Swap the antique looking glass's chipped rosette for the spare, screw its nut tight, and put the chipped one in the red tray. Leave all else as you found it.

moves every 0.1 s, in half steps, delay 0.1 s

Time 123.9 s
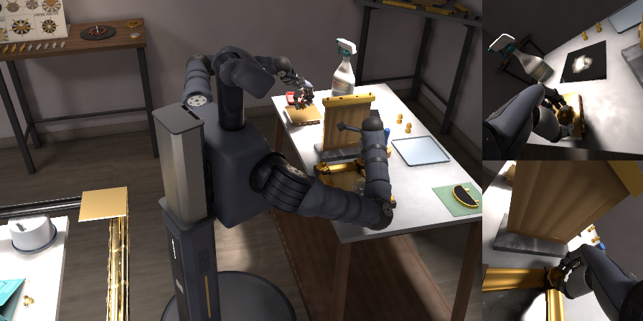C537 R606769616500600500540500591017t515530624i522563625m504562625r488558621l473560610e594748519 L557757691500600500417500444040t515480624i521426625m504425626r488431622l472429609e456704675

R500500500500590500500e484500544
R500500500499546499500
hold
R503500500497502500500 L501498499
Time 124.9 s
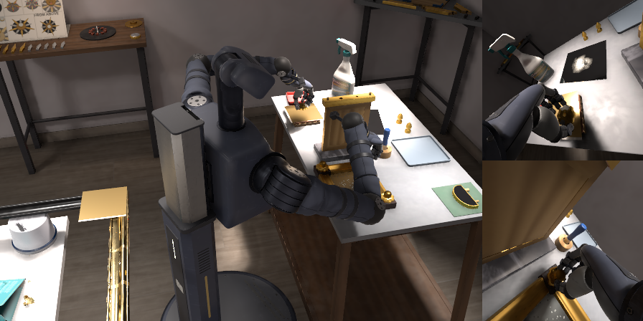C537 R606769617500600500580500560018t514529624i521563625m504562625r488558621l473560610e590750526 L557757691500600500417500444040t515480624i521426625m504425626r488431622l472429609e456704675

R500498500499474501500t500498500i500504500m500504500r500504500l500504500
R500500500500434500500
R500502497500404500500i500501500 Lt503485497i499510498m500505498
R501500496501394501500
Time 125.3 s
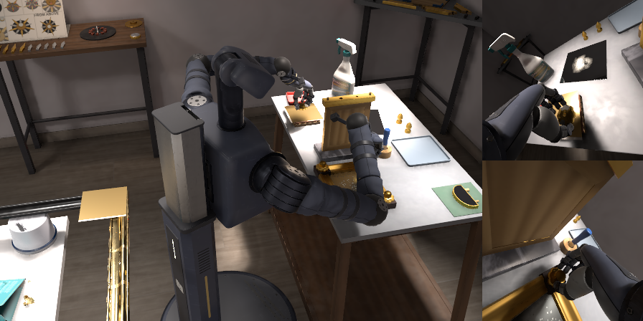C537 R606768617500600499564500577025t514526625i522567625m504565625r488562621l473564610e592749523 L557757691500600500417500444040t515480624i521426625m504425626r488431622l472429609e456704675

R501498499501394501500t501500500m500501500r500505500l500506500
R500498500501396501500
R500500500501398501500m500501500 Lt500485497
R500500500501396501500r500502500
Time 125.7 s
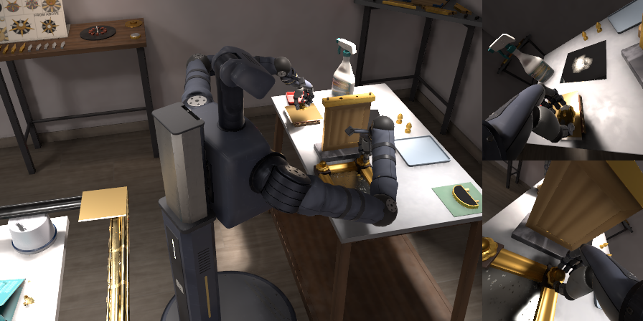C537 R607768616501600499489501599026t515526624i521567625m504567625r488566621l473569610e596744519 L557757691500600500417500444040t517480624i521426625m504426625r488431622l472429609e456704675

R500498500501396501500t500501500i500499500m500499500r500499500l500499500
R500498500500398500500r500499500
R499500501500410500500t500506500i500495500m500495500r500496500l500495500
R499500501500444500500r500496500l500494500
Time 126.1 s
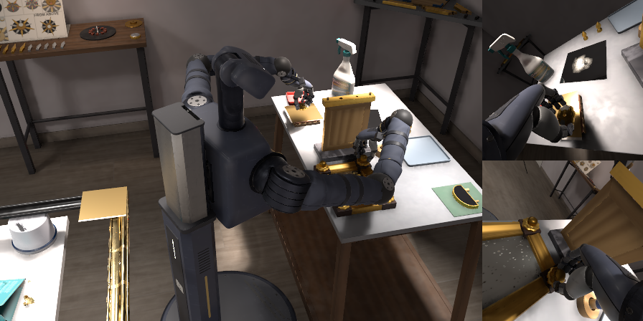C537 R607769616500600500422500563024t515527625i521566625m504566625r488566621l472569610e595733535 L557757691500600500417500444040t517480624i521426625m504425625r488431622l472429609e456704675

R500500500500476500500t500503500i500495500m500495500r500496500l500494500
Rt500505499i499499500m500501500r500495500l500495500
R501500499499512499500t501510497i499496498m500500499
R501502499499548499500t501515495i499493497m500499499 Lt499485497m501504499
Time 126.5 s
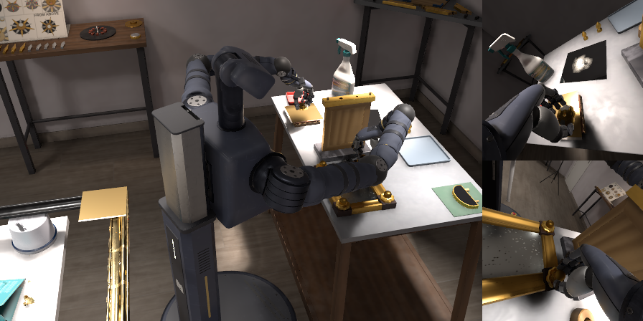C537 R606768617499600500408499540019t515529625i521564626m504562625r488561621l472562610e592727543 L557757691500600500417500444040t517480624i521426625m504425625r488431622l472429609e456704675

R500502500500580500500i500492497
R499500499501596499500t502514496i500491498m500497499r500499500l500499500
R499500499501604499500
R499500501501606501500
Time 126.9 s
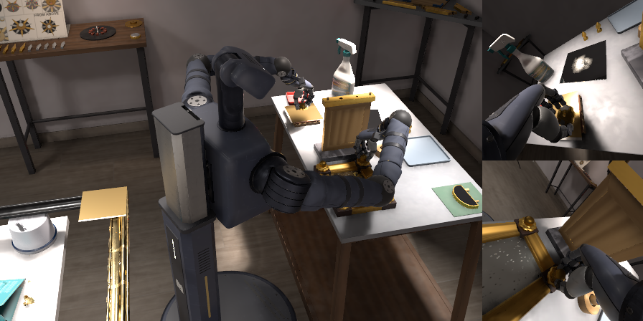C537 R607769616501600499441501580016t514532624i522564625m504562625r488559621l472561610e596738528 L558757691500600500417500444040t515480624i521426625m504425625r488431622l472429609e456704675

R499500501501604501500e489544460
R499500501500606500500
R499500501500608500500
R499500501500608500500
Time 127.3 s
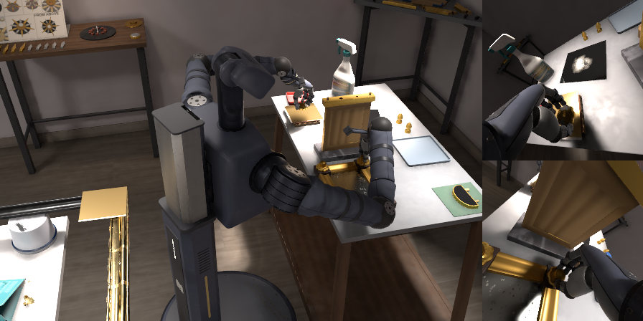C537 R607769616500600500517500599016t514531624i522563626m504561624r488558621l472560610e594747518 L557757691500600500417500444040t515480624i521426625m504425625r488431622l472429609e456704675

R499500501500608500500t504512497i499492498
R500500503499578499500t502506499i499496499m500499500e482502544
R501500501499534499500t500499500i500501500m500501500 Lt502486497m500505499
R500498500497506500500t500499500i500502500m500502500r500502500l500502500
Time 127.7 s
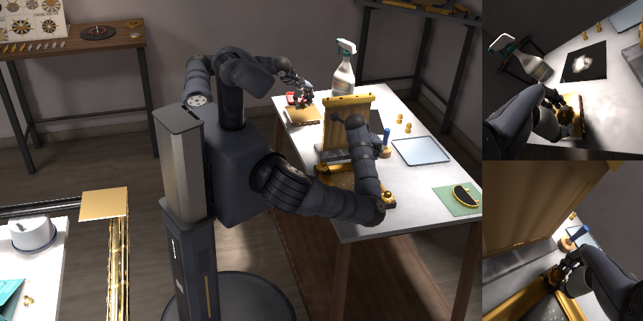C537 R606769616500600501578499562017t513530624i521563626m504561624r488558621l472560610e590750525 L557757691500600500417500444040t515480624i521426625m504425625r488431622l472429609e456704675

R500498500497494500500t500498500i500504500m500504500r500504500l500504500
R500500500497462500500t501498500i500504500m500504500r500504500l500504500
R500500500499422501500i500503500m500502500r500503500l500503500
R501500499500400500500t501498500m500501500r500502500l500502500
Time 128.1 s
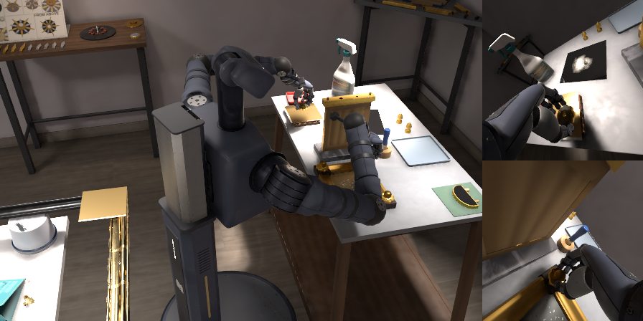C537 R606769617500600500572500569023t513528625i521567626m504565625r488562621l472563610e591750524 L557757691500600500417500444040t515480624i521426625m504425625r488431622l472429609e456704675

R503500497500394500500t501499500r500505500l500506500
R501498499501394501500i500499500m500501501
R500498500501396501500
R500500500500396503500
